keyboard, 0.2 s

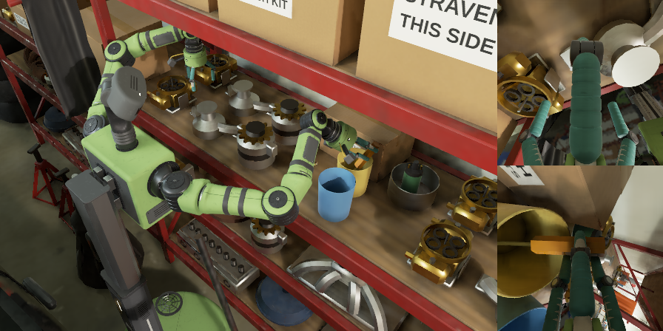R 333 957 1077, 79 60 7, 48 -69 55, 32. L -240 963 1526, 0 100 0, 71 0 -70, 102. Camera 1120, -3 68 73, 100 5 0

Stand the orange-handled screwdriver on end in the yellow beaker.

R> f3 w1 x18
